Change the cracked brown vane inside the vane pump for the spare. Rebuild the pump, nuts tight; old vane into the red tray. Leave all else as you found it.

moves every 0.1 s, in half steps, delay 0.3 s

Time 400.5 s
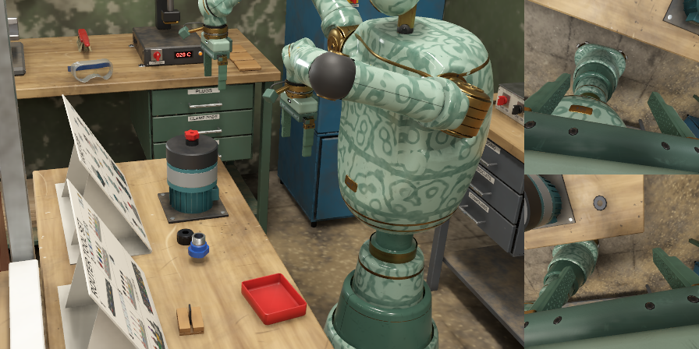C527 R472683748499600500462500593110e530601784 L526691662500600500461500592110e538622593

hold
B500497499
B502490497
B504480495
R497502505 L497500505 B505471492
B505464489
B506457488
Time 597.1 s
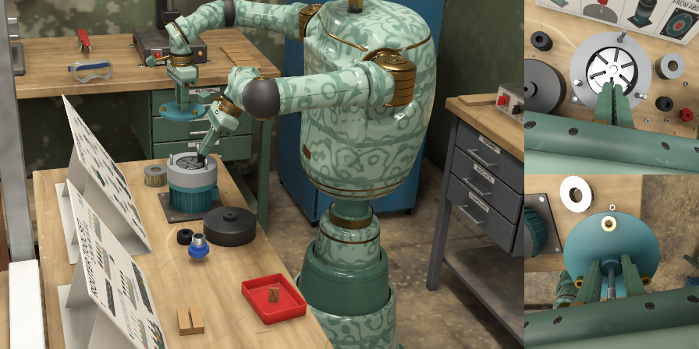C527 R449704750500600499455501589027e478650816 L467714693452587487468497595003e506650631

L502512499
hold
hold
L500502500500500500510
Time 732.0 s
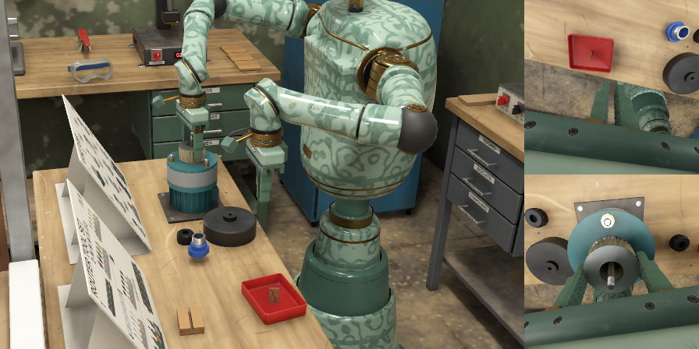C527 R461711692500600500457500590067e469631759 L507694598500600500467500594010e577643580

hold
R501496502
R501486502
R500472500
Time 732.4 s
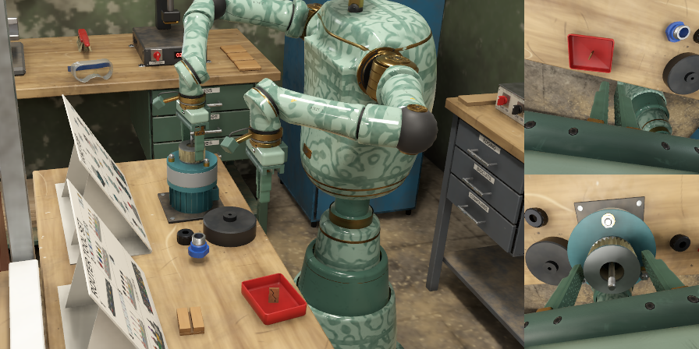C527 R461712692500600500457500590082e469631759 L507694598500600500467500594010e577644580

R500450500
R500430500500502500500
R503430497500512500500
R508442491500524500500
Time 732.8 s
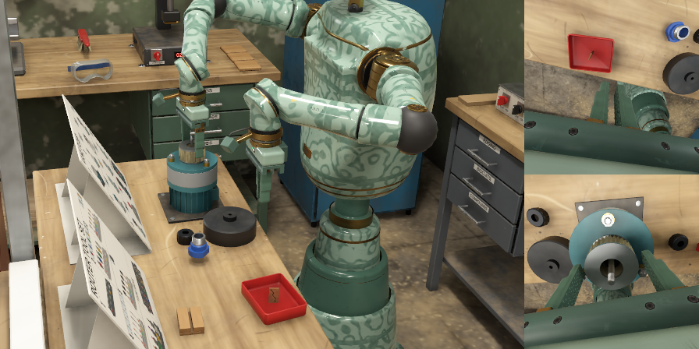C527 R461709692500600499457500590082e469629759 L507694598500600500467500594010e577644580

R515470481502530499500
R526496469502536499467
R537522455500552500500
R542544445498564501500e523496432
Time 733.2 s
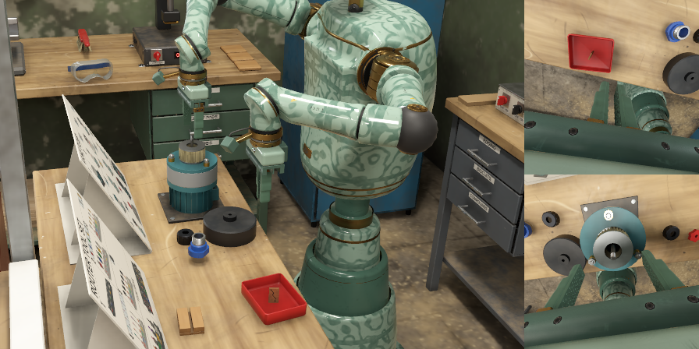C527 R462695691499600499465501594082e471620760 L507694598500600500467500594010e577643580

R543558443498570501500e522510428
R542564445500570500500e517530432
R542568445500556500500e511550440
R543572447498538501500e510562443
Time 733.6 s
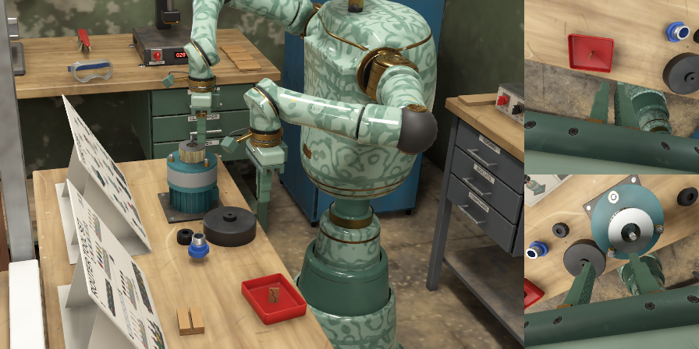C527 R469699681500600500503500600049e476618748 L507694598500600500467500594010e577644580

R541574450498520501500e515562445 Le500498500
R539576450e515576452
R537572455e515578460
R529566464e514576471
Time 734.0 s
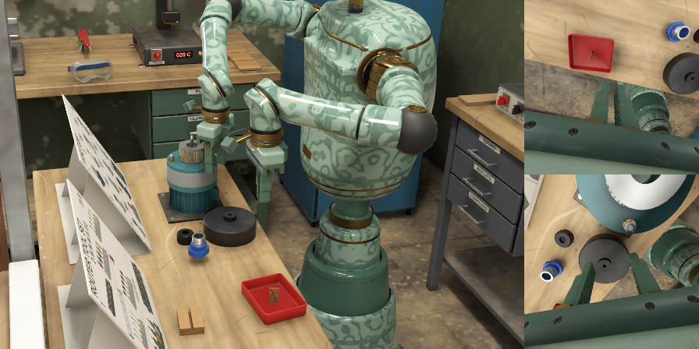C527 R478714669500600500544500590049e479627734 L507694598500600500467500594010e577644580

R520550475e511558482
R511530486e509530489
R505514496
R502506499498500501500
